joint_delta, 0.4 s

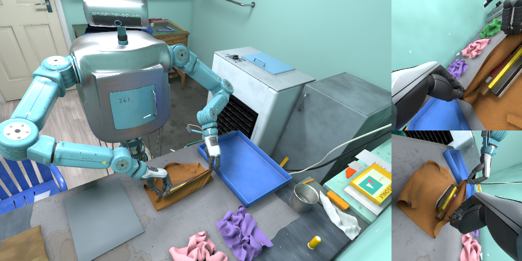R joints 86 35 -107 104 56 -26 -7, 484 -40 74, 38 4 -93, 5 100 6, 0, tips 16 44 122, 21 55 125, 5 54 125. L joints 32 52 -49 125 14 -60 53, 480 199 89, 24 -6 -97, -95 21 -24, 0, tips 13 -40 125, 21 -47 125, 3 -48 126. Torso joints 317. Base. Camera 945 -253 814, -62 46 -64, 53 84 9

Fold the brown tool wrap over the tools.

R409534556566307450584500t502518492i499483493m500494496 L437519499532439511534501t505475489i498516493m502509495 B500500500
